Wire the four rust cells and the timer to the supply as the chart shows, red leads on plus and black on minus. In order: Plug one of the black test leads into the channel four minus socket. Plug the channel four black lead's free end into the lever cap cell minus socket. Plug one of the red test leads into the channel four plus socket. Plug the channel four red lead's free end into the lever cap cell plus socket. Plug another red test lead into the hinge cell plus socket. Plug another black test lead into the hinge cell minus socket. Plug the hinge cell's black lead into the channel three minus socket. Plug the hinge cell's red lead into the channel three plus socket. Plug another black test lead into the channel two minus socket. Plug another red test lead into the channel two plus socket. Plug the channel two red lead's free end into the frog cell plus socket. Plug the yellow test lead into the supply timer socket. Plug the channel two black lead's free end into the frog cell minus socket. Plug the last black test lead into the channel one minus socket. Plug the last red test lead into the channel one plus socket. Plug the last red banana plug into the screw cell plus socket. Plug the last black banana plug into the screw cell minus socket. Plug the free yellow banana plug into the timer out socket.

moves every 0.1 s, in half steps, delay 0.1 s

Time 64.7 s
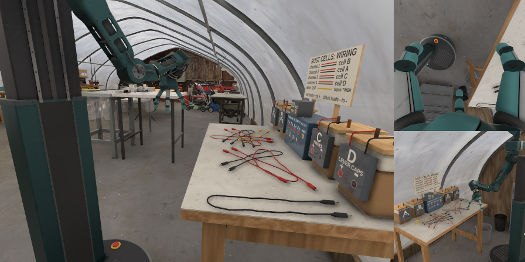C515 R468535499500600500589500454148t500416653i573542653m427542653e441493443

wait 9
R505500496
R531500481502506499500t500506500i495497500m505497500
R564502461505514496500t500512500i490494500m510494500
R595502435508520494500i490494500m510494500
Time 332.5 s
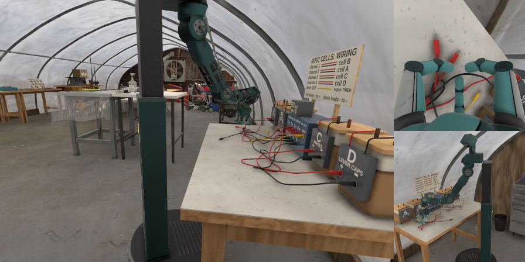C515 R588570586525584548596473497025t500479636i518510637m482511636e536516520

R488506471500472500500
R492516481499486498500
R498514491497494500500
hold
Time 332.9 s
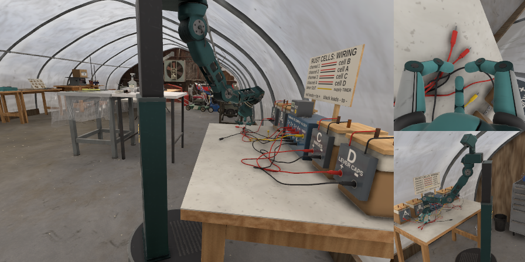C515 R585570579514584552594473519025t500479636i518510637m482511636e538516518

R500502500
hold
R500500500
hold
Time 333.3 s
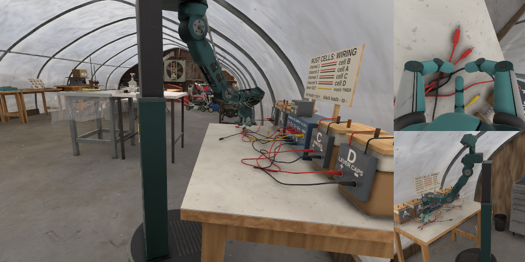C515 R585571579513585551594473520025t500479636i518510637m482511636e538515518

R501492502502500499500
R502476506506504495500
R503464513508508491500
R503456519509508489500
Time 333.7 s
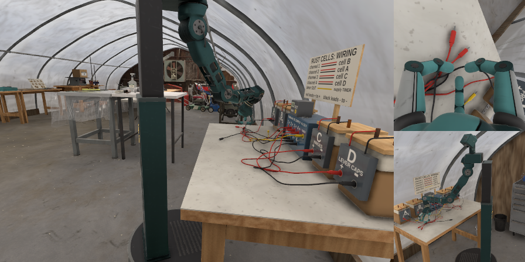C515 R586568580517583553594470517025t500479636i518510637m482511636e537516517

R506460529
R509476542498498504500
R513492552492492509500
R514508554492490509500
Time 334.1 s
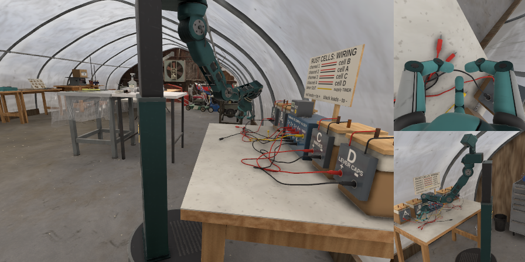C515 R587561587518582554594469516025t500479636i518510637m482511636e538515520

R511522543494492508500
R505536525
R499546508
R498552494500498500500
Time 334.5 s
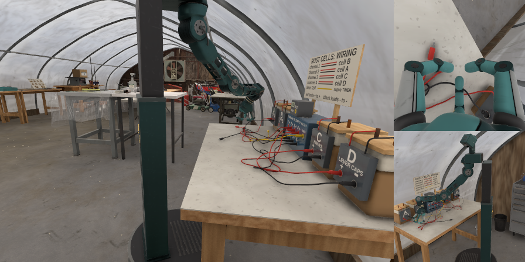C515 R589566595512585552594474521025t500479636i518510637m482511636e546504530

R496548483
R495534473
R495520470
R495508478
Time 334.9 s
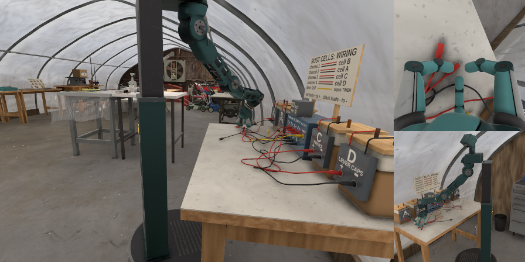C515 R588576591511585552594474522025t500479636i518510637m482511636e547504529

R497502490
hold
hold
R492498512
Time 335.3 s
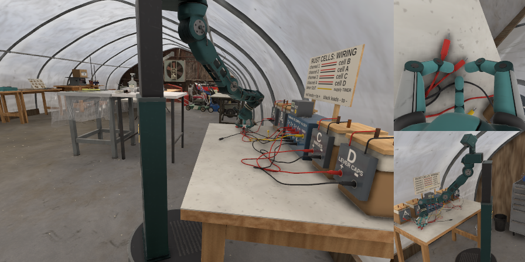C515 R588577589511585552594474522025t500479636i518510637m482511636e545507526

R484496524
R479494528
R480494525
R489502515
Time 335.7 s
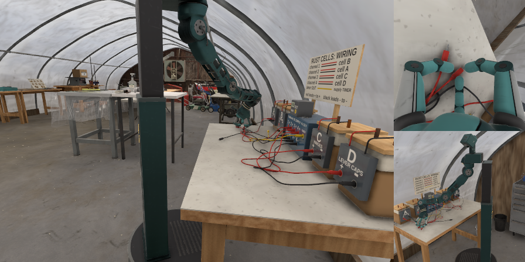C515 R584576594512585552594474522025t500479636i518510637m481511636e544507528

R500512500m501499500
R513510484
R520504475
R521504472
